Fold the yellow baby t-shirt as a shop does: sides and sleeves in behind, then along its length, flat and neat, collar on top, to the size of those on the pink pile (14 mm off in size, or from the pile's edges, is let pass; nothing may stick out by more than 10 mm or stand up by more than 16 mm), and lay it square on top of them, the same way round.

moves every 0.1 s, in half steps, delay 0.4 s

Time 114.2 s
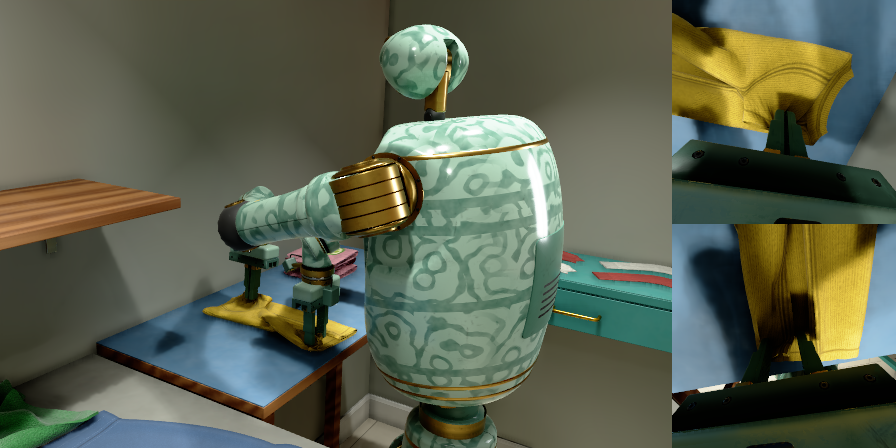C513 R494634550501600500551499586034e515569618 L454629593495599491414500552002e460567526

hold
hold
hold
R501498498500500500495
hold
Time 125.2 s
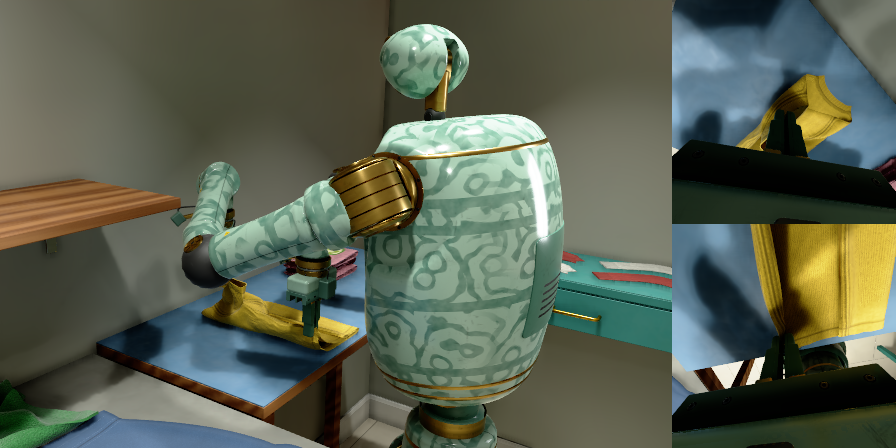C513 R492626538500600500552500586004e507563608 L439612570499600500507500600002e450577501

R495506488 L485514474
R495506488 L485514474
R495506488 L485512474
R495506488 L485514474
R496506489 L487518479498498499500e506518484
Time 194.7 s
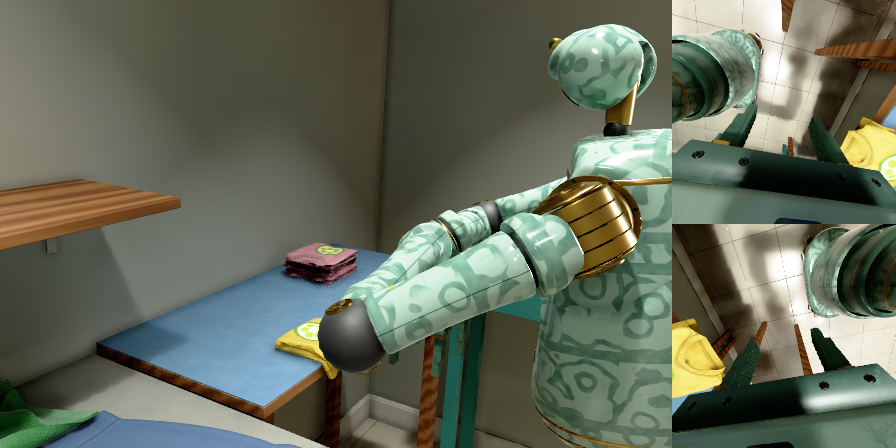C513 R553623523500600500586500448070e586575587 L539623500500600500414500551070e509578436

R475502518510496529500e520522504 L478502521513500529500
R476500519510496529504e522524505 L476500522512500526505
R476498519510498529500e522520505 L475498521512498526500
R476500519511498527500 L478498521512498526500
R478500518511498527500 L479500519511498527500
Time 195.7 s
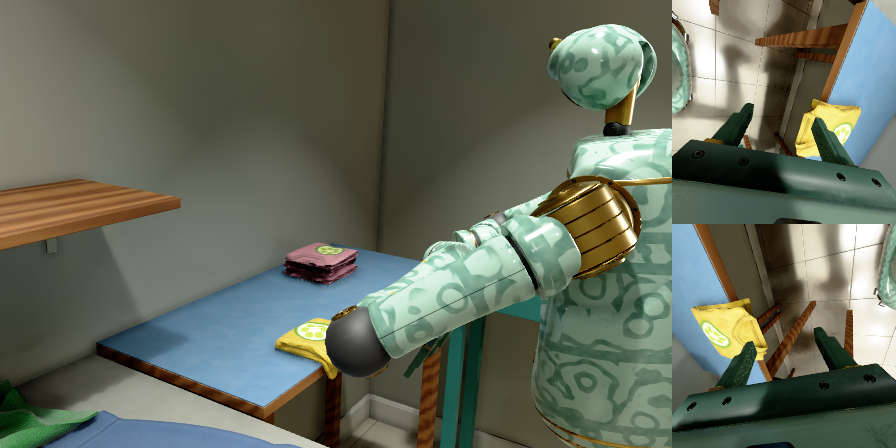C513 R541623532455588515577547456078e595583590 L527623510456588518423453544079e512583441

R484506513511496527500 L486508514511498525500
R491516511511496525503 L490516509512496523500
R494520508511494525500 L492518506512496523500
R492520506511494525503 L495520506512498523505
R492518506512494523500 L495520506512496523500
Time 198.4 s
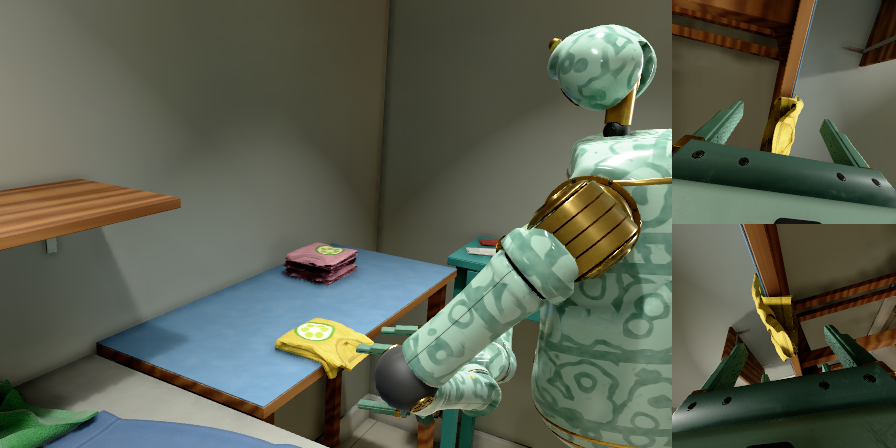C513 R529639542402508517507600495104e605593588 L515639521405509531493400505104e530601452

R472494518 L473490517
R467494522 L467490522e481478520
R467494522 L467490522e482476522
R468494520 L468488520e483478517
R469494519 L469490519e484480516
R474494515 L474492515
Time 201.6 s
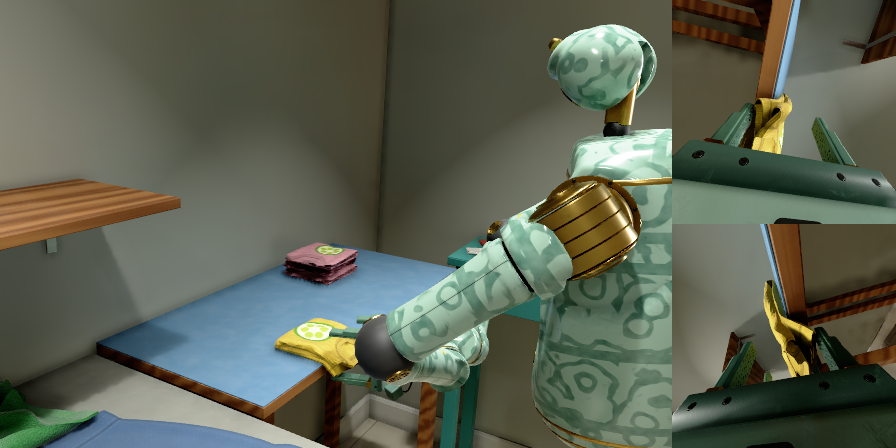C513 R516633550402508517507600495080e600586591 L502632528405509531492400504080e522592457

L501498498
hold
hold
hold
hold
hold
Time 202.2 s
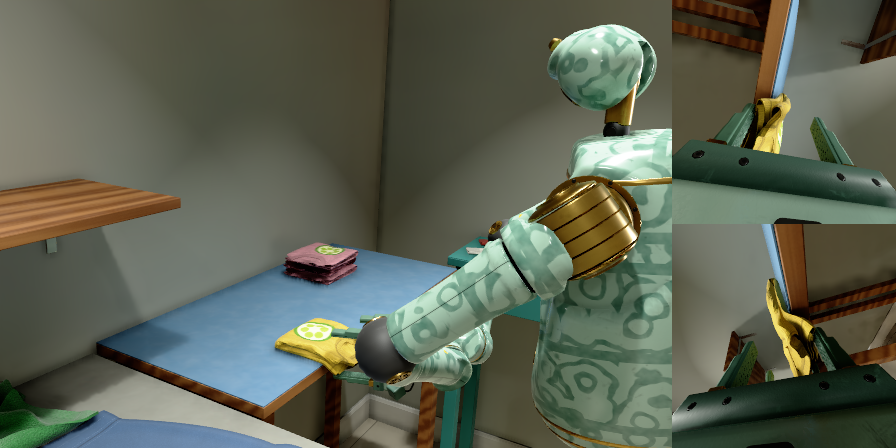C513 R518632549402508518507600495076e601586592 L503631528405509531492400504076e522593457

R500496500500500500494 L500496500500500500494
R500494500500500500488 L500496500500500500488
R499494502 L500496500
R499494502500500500494 L500496500500500500494
R496496502 L499498502
R495498503500500500494 L499500502499500502494
R495498503e492492501 L499500502
R496498502500500500495 L496500502500500500495e495492506
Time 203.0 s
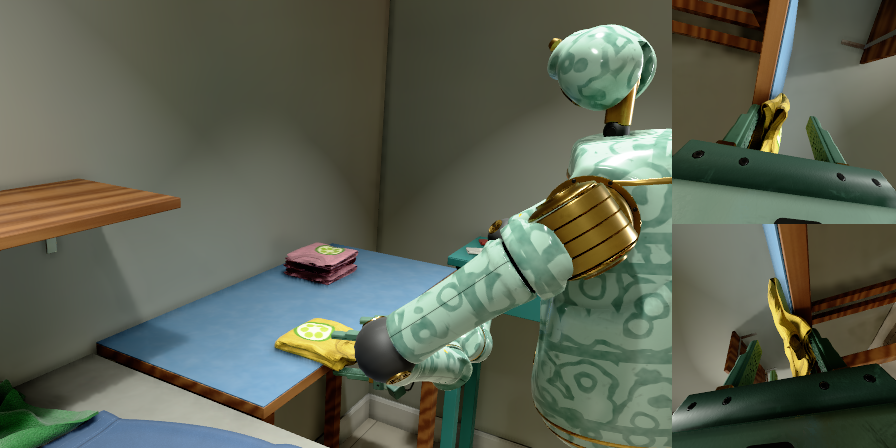C513 R518631549402508517507600495064e601586592 L503630528405509531492400504064e522592457

R496498502
R497500503500500500495 L499502502500500500495
R497500503 L499504502
R496502502 L496502502
L497500500
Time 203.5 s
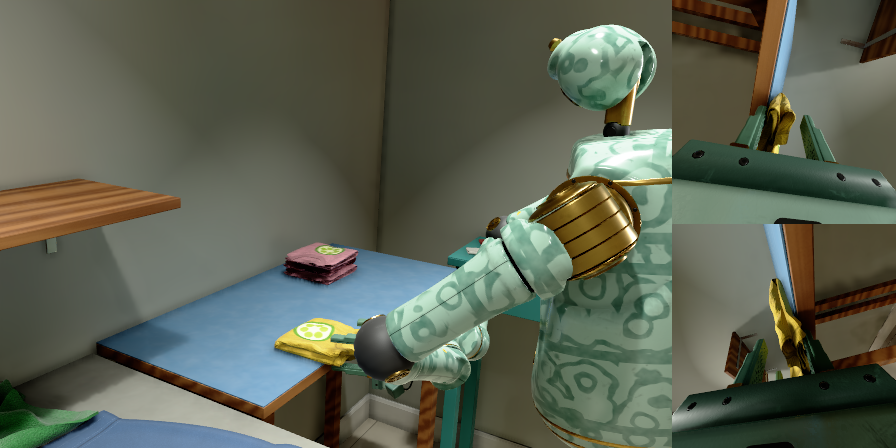C513 R516631550402508517508600495047e600585592 L502630528405508531493400505047e522592457

hold
hold
hold
R500502500500500500497 L500502500500500500497
R501504498 L501506498
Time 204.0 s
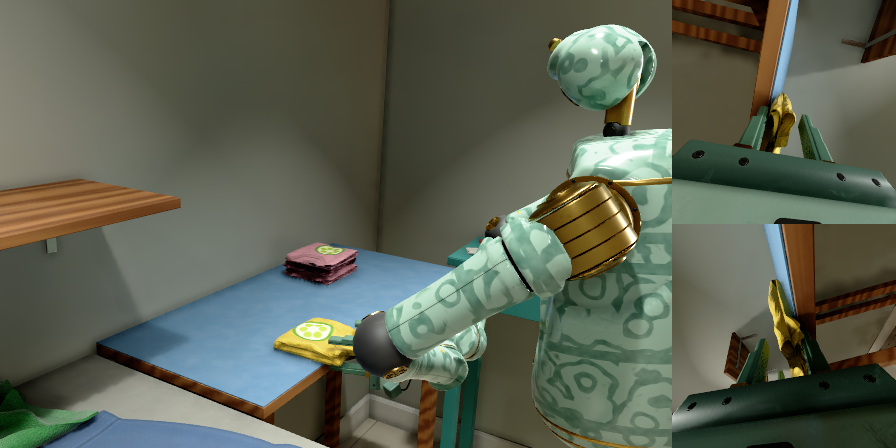C513 R515631551402508517507600495042e599584592 L502631529405508531493400505042e522591458

R503506500500500500497 L503506500500500500497
R503506500 L503506500
R501506498500500500497 L501506498500500500497
R501506498 L501506498
R500506500500500500497 L501506498500500500497
R500506500 L500506500
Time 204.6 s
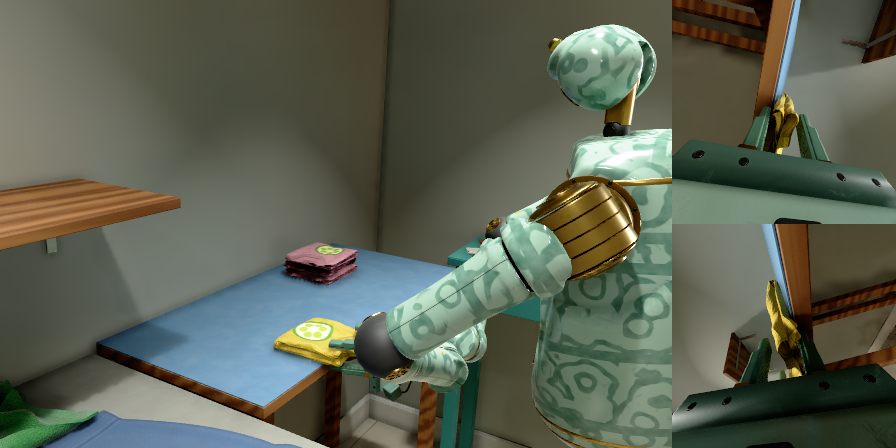C513 R515632551402508517508600495036e599585592 L502632529405508531493400505036e522592458

R501506498500500500497 L502506501500500500497
R501504498 L503504500
R501502498500500500497 L501502498500500500497
hold
R501500498500500500497 L500500500500500500497
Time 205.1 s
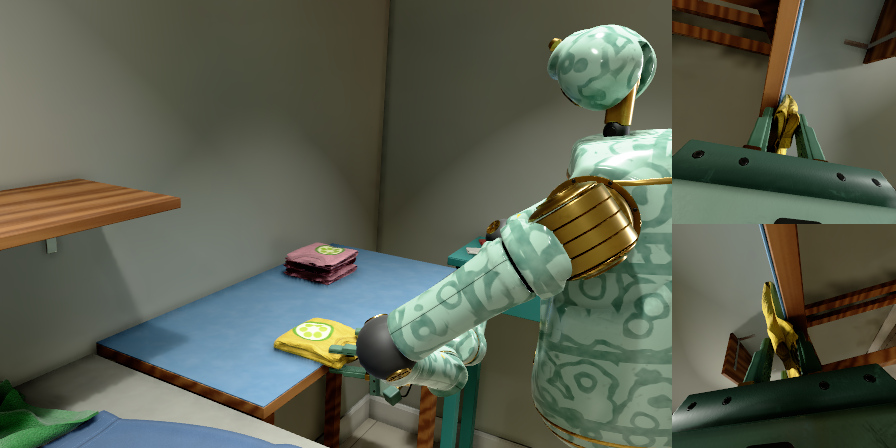C513 R515634551402508517508600495027e599586591 L502634529405508531493400505027e523592459

hold
R500498500500500500497 L500498500500500500497
hold
R502498501502500501497 L500498500500500500497
hold
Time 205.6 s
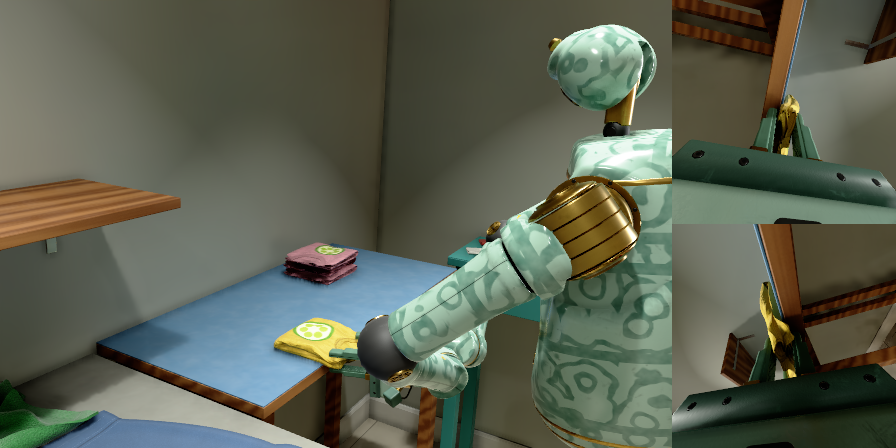C513 R516635550402508517508600495021e600587590 L502635529405509531493400505021e523593459

R500500500500500500497 L503500500500500500497
hold
R500500500500500500497 L500498500500500500497
hold
R501498498500500500497 L501500498500500500497
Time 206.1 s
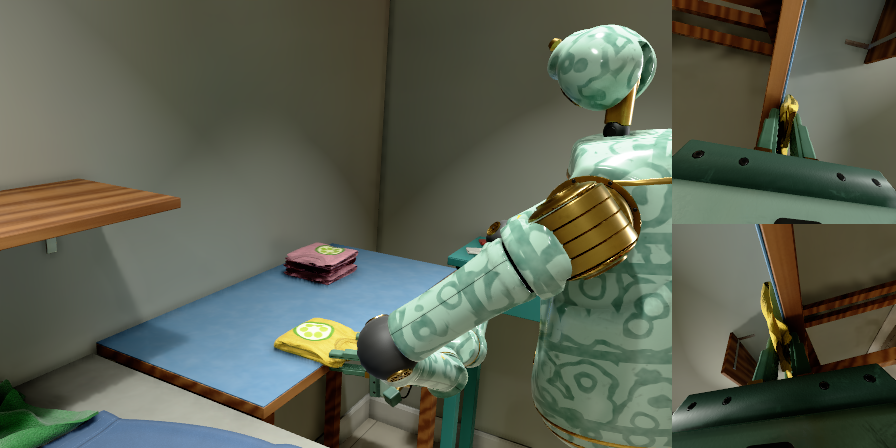C513 R516635550402508517507600496013e600587590 L502635529405509531493400505013e523593459

L501500498
hold
R500500500
hold
hold
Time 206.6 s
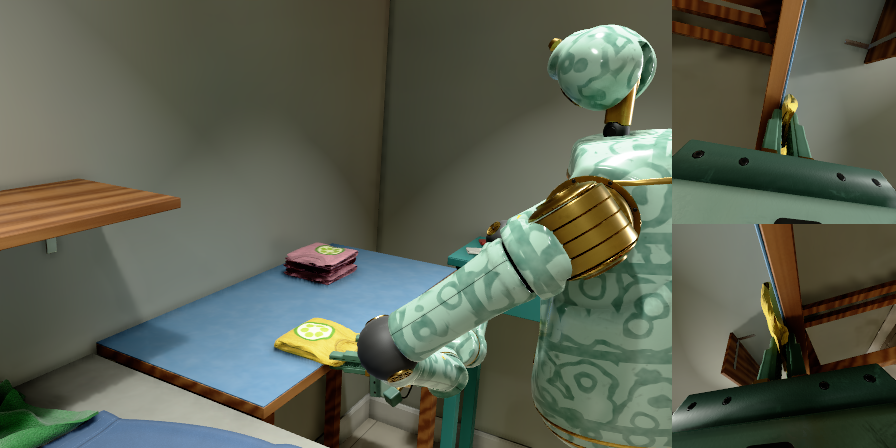C513 R516635550402508517507600496008e600587590 L502635529405509531493400505008e523593459

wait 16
R502492501498500496500 L501492498498500496500
R502482501495500491500 L501484498496500492500
R501478498493500489500 L501480498495500491500
R501480498495500491500 L501478498493500489500
R497478500492500488500e493470518 L499476502490500487500
R496474502490500484500 L497474503490500484500e477472496
R497472503488500483500 L496474502490500484500e477472496
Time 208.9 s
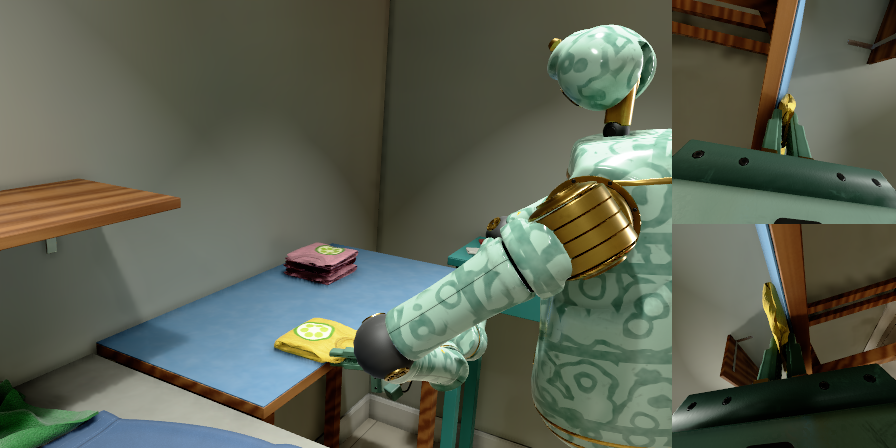C513 R516632551402513517512599493008e600585592 L502633529406513530489401507008e522592458

R497472503488500483500 L496474502488500483500e480474496
R496474502490500481500 L496474502488500483500
R495472503490500481500 L496472502490500481500
R491470505488500480500 L491468505488498480500
R488464508487500479500 L486466507487498479500
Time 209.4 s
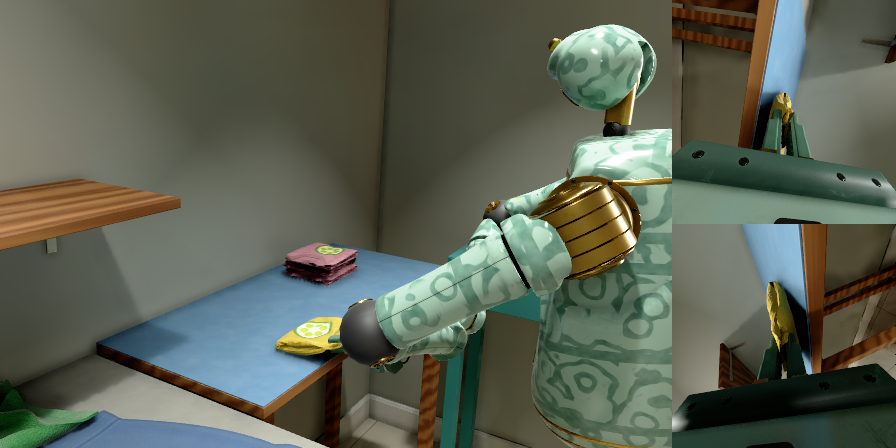C513 R515626551405528515526595484008e598577597 L502626529409529529475405516008e517586456

R488464508485500477500 L485464508485500477500
R486464507485500477500e487434513 L488464508485500477500e481460505
R488464508486500476500 L488462508485500477500
R488462508486500476500 L488462508485500477500
R487464510487500479500 L485464508487500479500
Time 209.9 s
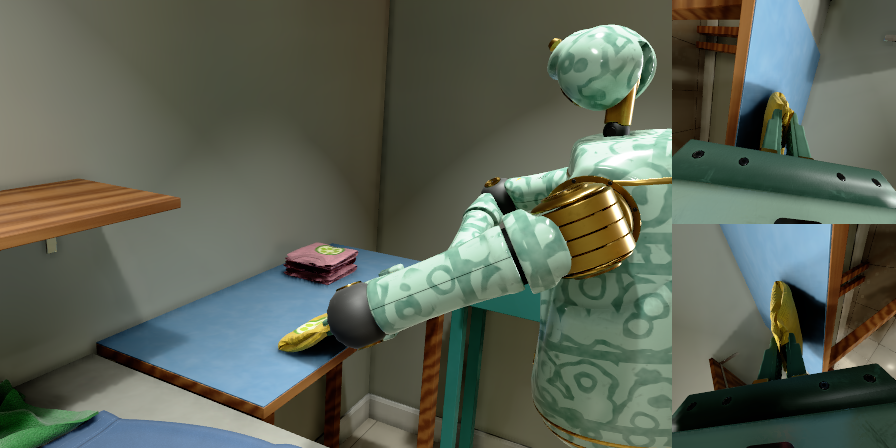C513 R513618552412545512542587475008e597565602 L499619530415547524458412525008e512579455

R484466510488500480500 L484464510488500480500
R484466510488500480500 L484466510488500480500
R485464508488500480500 L485466508488500480500
R485464508488500480500 L485464508488500483500
R487464510488500483500 L485464508488500483500
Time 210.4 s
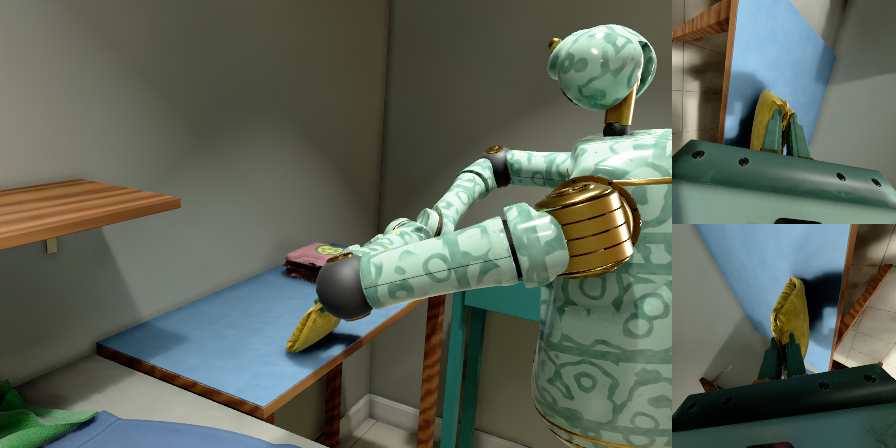C513 R508608555425566504560571464008e594547604 L495608533429569516440429537008e508569457

R491462508490500487500 L489462507492500485500
R495460503493500489500e499458492 L496460505495500491500
R497460500495500491500 L497458503495500493500
R496460502496500492500 L496458502495500493500
R497460503496500492500 L496460502495500493500
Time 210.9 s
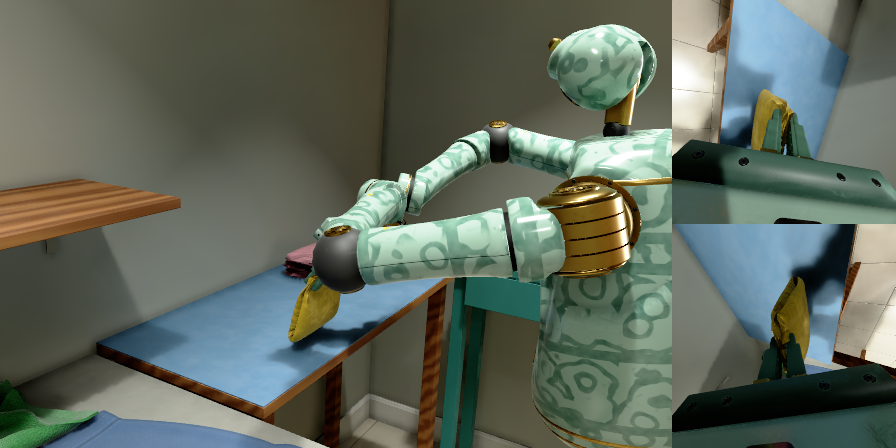C513 R504598558438578496572555457008e592533603 L490598536443582508428446543008e506560461

R497460503495500493500 L496462502495500493500
R499476502 L499476502
R500492500498500499500 L500490500
hold
hold
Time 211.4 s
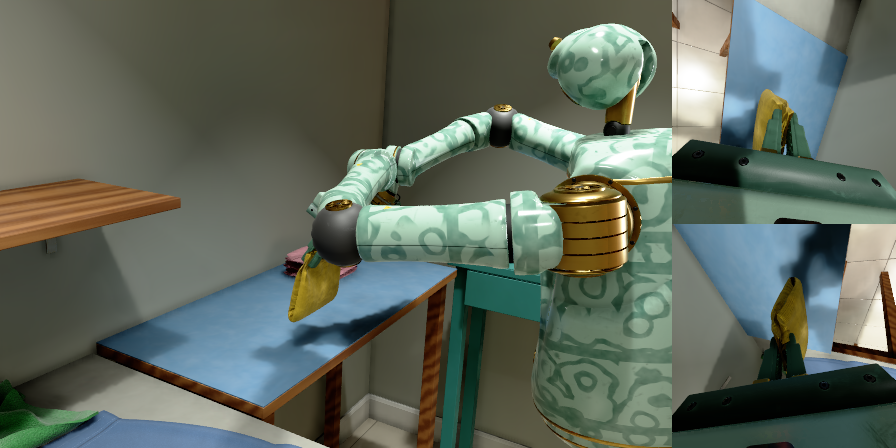C513 R503587558444583492576547455008e592524601 L489587536449586504424453546008e505552464

hold
hold
R500498500
hold
hold
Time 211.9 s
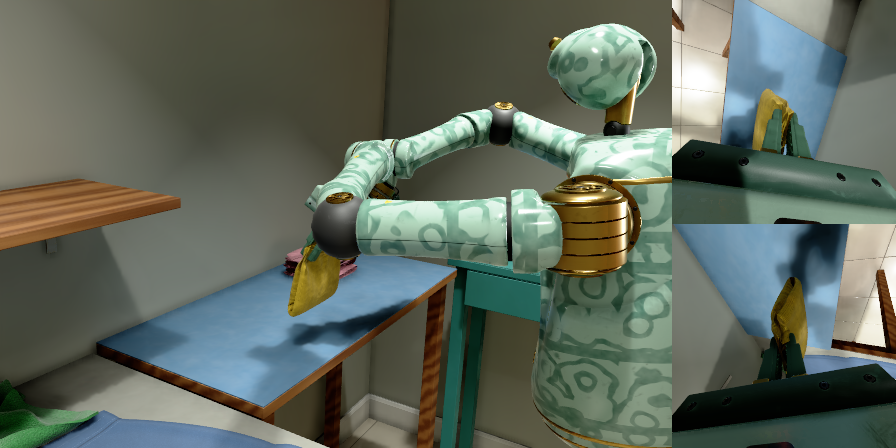C513 R502585558445583491576545454008e593523601 L489585537450587504424454546008e505549465

hold
hold
hold
B501500499
B503500498
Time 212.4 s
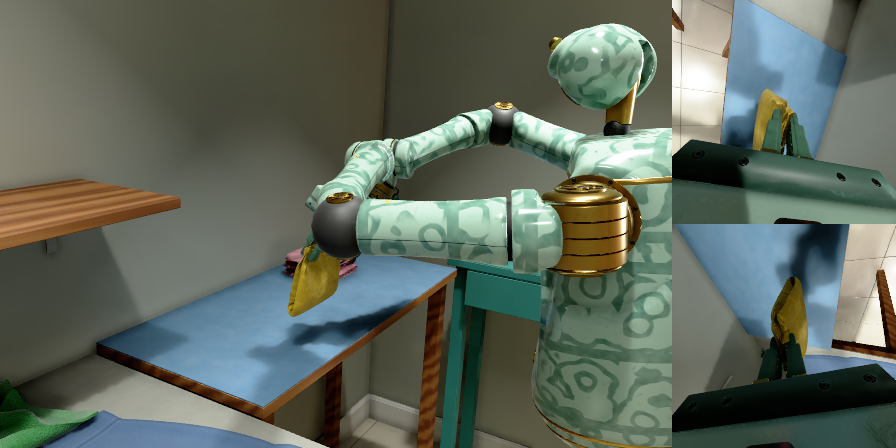C513 R502585558445583491576545454008e592523601 L489585537450587504424454546008e505549465

B505499497
L500500500498500499500 B507499496
B508499495
B509499494
B511499493
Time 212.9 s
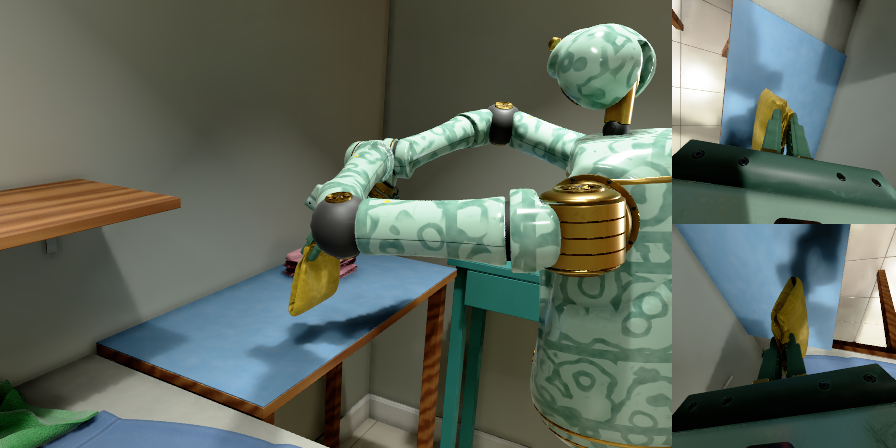C513 R502585559445583491576545454008e592523601 L489585537450587504424454546008e505549465

B512499492
B513499491
B515499490
B516498489
B517498488
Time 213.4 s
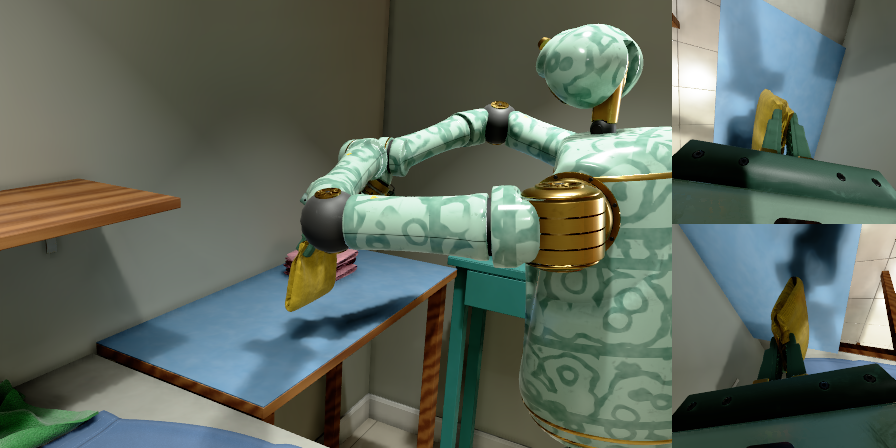C513 R500585565445583492575545452008e591523605 L486585543451587504425455548008e501549471

B518498488
B519498487
B520498487
B521498486
B522497485
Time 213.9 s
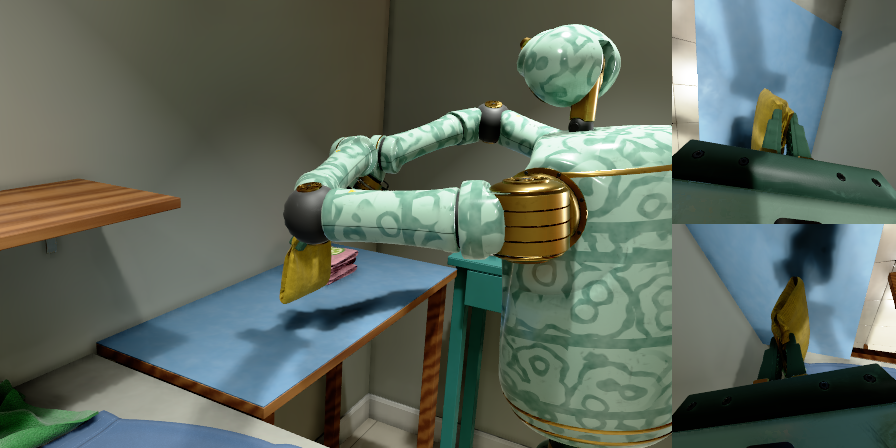C513 R496585576445583495573545449008e589523611 L481585555451587507427455551008e494549481

B522497485
B522498485
B523498485
B524497484
B524497484
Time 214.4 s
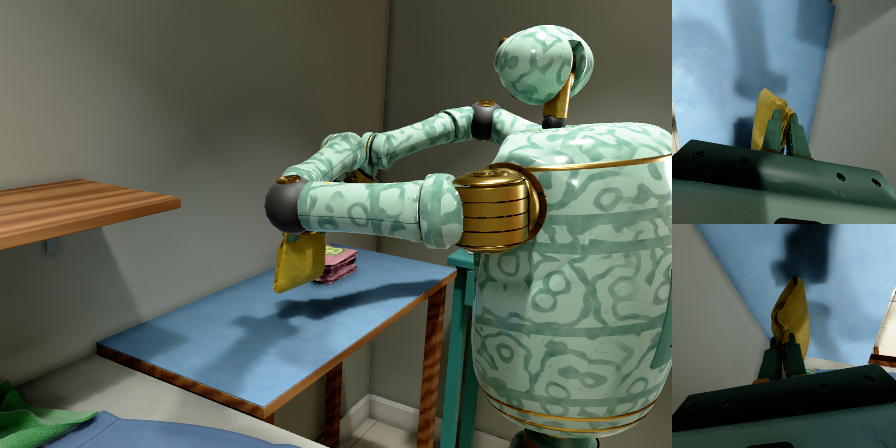C513 R493585588444583497570545445008e587523620 L477585568451587509430455555008e485549495

B523497484
B523497484
B523498485
B523498485
B523497484
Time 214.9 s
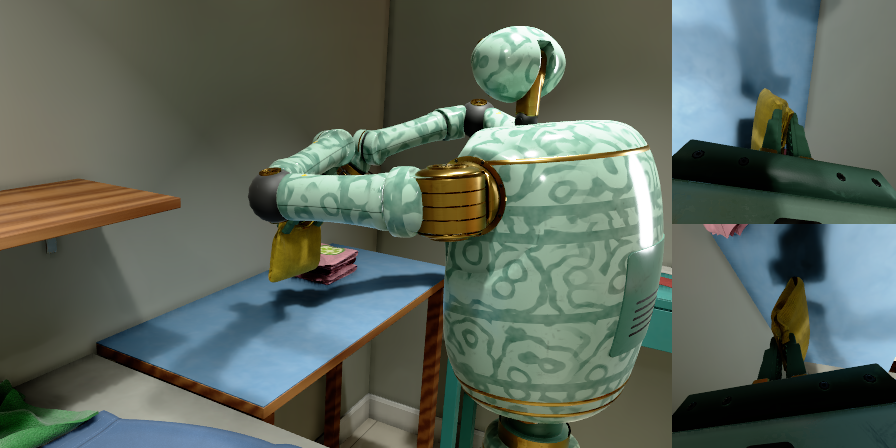C513 R489585606444583501567545441008e586523630 L472585587452587512433455559008e476549512

B523497485
B522498486
B521498486
B521498486
B520498487
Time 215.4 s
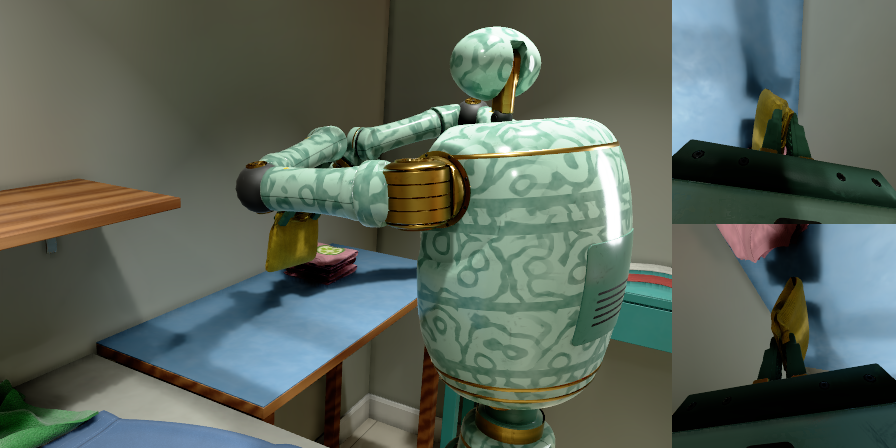C513 R487585620445583504563545437008e585523640 L469585602453587515437455563008e468549529

B519498487
B517498488
B516498489
B515498490
B514498490
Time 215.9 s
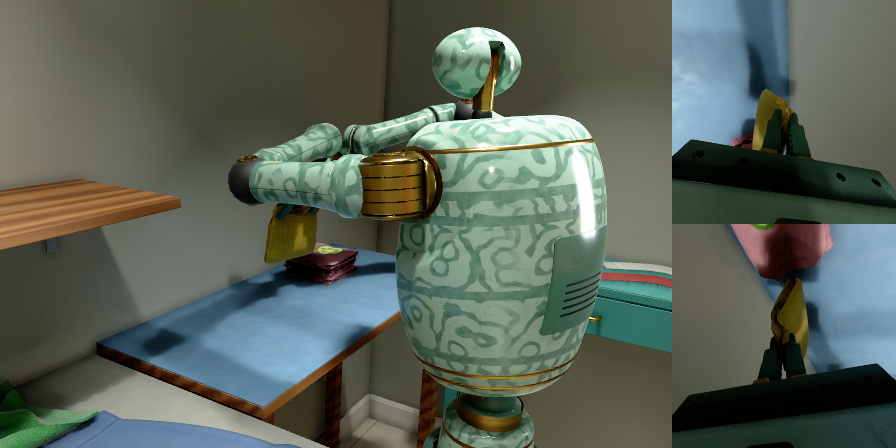C513 R485585635445583507560545434008e584523649 L466585618454587517440455566008e462549545

B513499491
B512499492
B510499494
B509499495
B507499495
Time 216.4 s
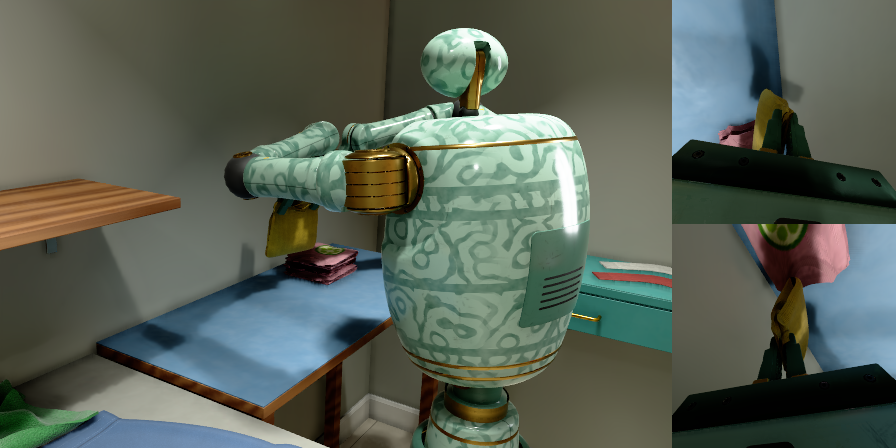C513 R485585646445583509557545432008e584523656 L465585630454587519443455569008e458549557

B505500496
B504500497
hold
hold
hold
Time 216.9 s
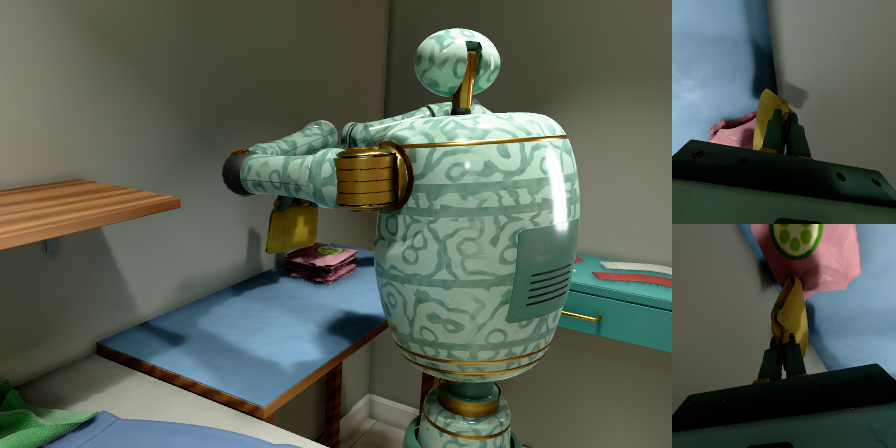C513 R485585654445583511555545430008e584523661 L465585638455587520445455570008e455549564

hold
hold
hold
hold
hold
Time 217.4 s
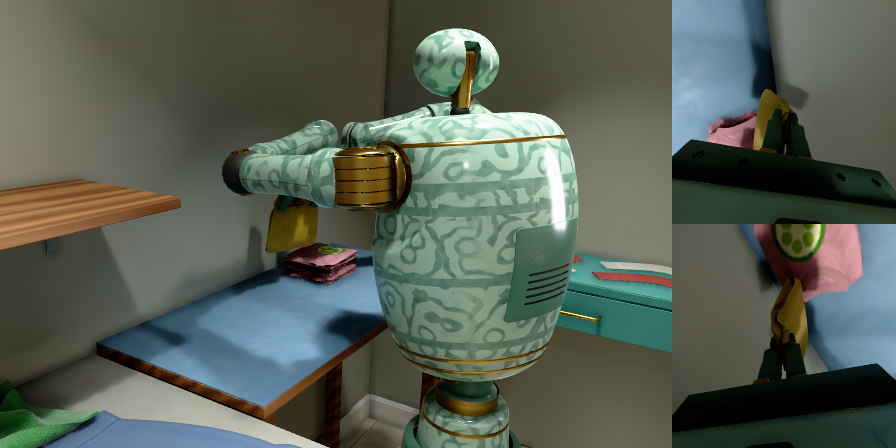C513 R485585654445583511555545430008e584523661 L465585639455587521445455570008e455549566

hold
R507498501500506500500 L505498504500506500500
R513500503500512500500 L508498512500512500500
R516500506500516500500 L513498516500516500500
R521500507500518500500 L512500517500518500500
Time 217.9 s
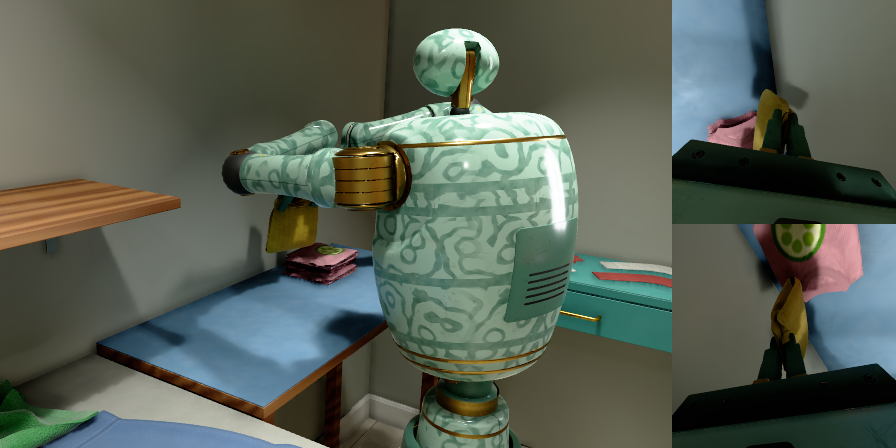C513 R485585654445583511555545430008e584523661 L465585639455587521445455570008e455549566

R522498505500520500500 L512500520500518500500
R522500505500520500500 L515500523501520498500
R523500506500522500500 L516500524502522501500
R525500508500524500500 L515500526502524501500
R525500508500524500500 L517498527500526500500
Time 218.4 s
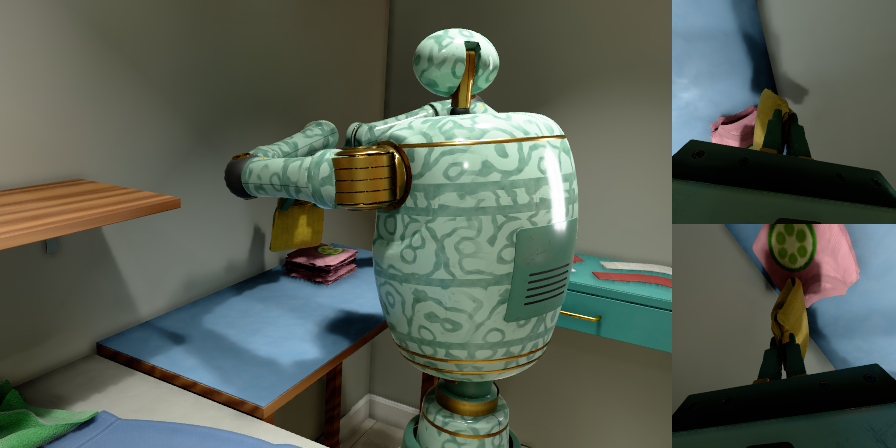C513 R489585656447583518545545423008e586521661 L467585643458587526454455577008e456551567

R525500508501526498500 L518500528500526500500
R525500508500526500500 L520500529501526498500
R525500508500526500500 L523500529501526498500
R525500508498528499500 L523500532502528501500
R526500506498528499500 L523500532502528501500
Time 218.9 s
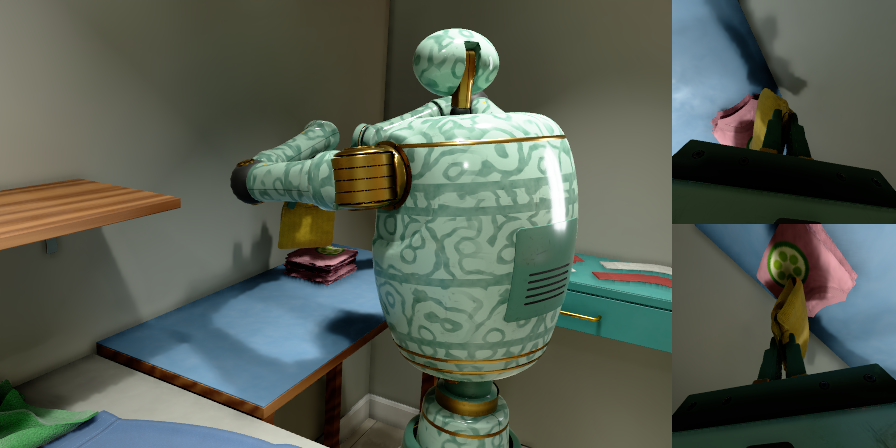C513 R495585658452583529527546415008e588517661 L471585650465587535473455585008e459554569

R526500506500528500500 L524500530500528500500
R525500508500528500500 L524500530500528500500
R521500509501528498500e486482489 L523500532500528500500
R518500510501528498500e486482489 L520500532500526500500
R515498510500526500500e488486490 L520500532501526498500
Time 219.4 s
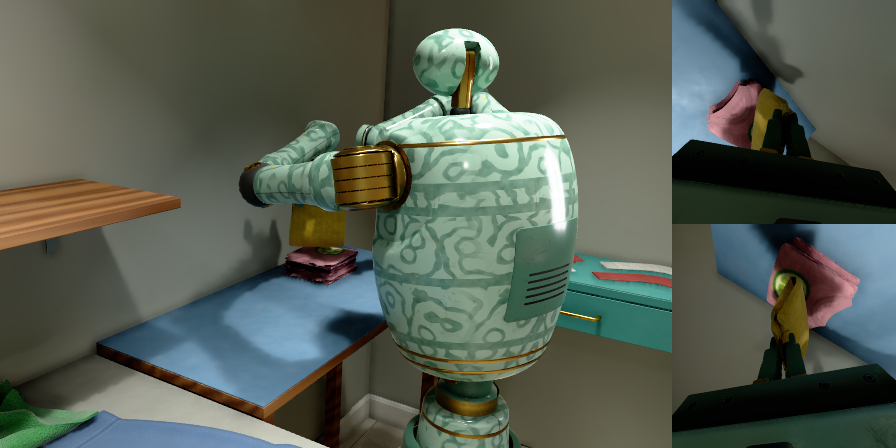C513 R502586661462583540504545411008e587513659 L477586659475587543495455589008e462557572

R514500511500526500500e485490490 L519498534503526500500
R511500512500524500500e482488487 L519498534502526501500
R511500512500524500500e485490490 L517500530500524500500
R509500510500524500500e486492491 L517500527500522500500
R508500509500522500500 L517498527502522501500
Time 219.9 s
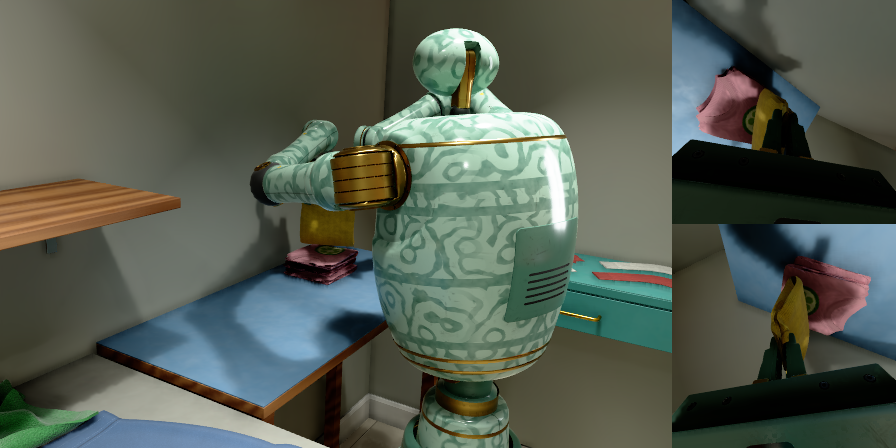C513 R507586664474583549481545413008e585509657 L482586669488587548518455587008e468557576

R508498509500518500500 L515498526502520501500
R509500508500516500500 L515498523501518498500
R508500506500516500500 L513498519501516498500
R505498507500514500500 L511500515502512501500
L506500508502506501500
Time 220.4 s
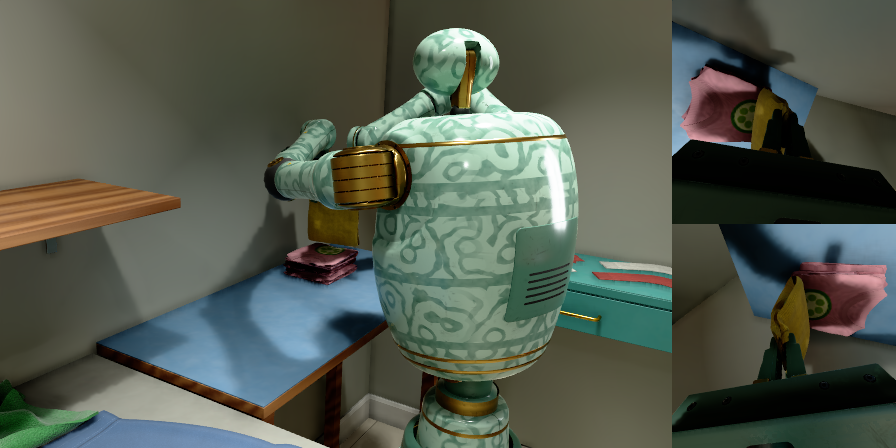C513 R510586667485583553463545419008e581507654 L487586677498587549537455581008e474555581

hold
L501498498
hold
hold
R501500498500502500500
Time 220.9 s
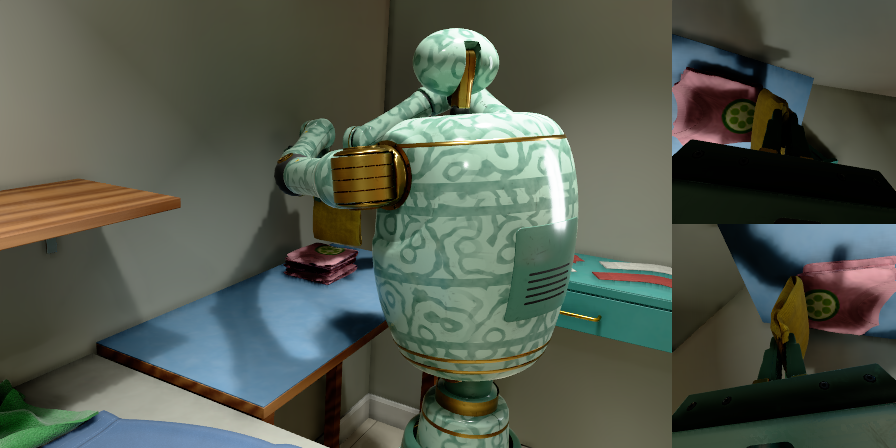C513 R511586669491583555454545423008e579506653 L489586682503587550546454576008e480553584

hold
L501498498500502500500
hold
hold
hold
hold
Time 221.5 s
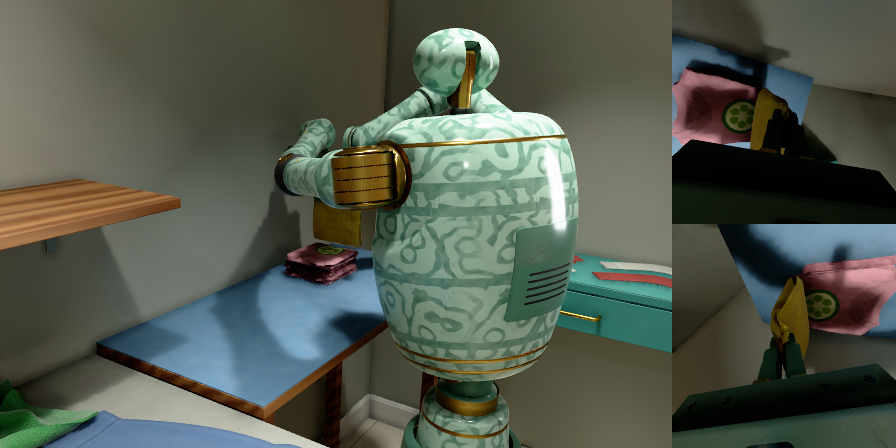C513 R511586669492583555454545424008e578506653 L489586682503587550546454576008e480553584

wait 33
R502508501503500500500 L500508500501500498500
R502516501504500498500 L502518501504500498500
R502520501504500498500 L502520504504500498500
R503520503504500498500 L502518504504500498500
R503520503504500498500 L504518501504500498500
R502518501504500498500e489520504 L501520498504500498500
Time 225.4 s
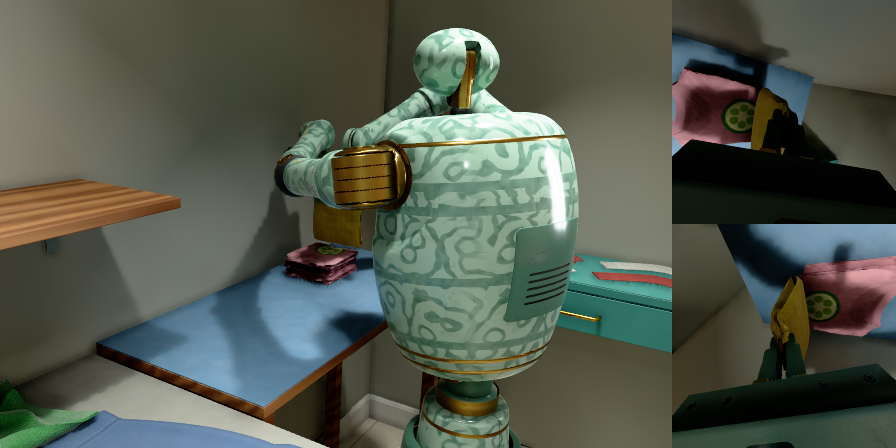C513 R511588669492583556454546424008e578507653 L489588682504586550546454576008e479553584

R496514492505500497500e486524504 L495514493505500497500
R492510485508500496500e475518495 L490510487507500495500
R490508481509500495500 L490508481509500495500
R489508478508500494500 L488510480509500495500
R488508480507500495500 L487508481507500495500
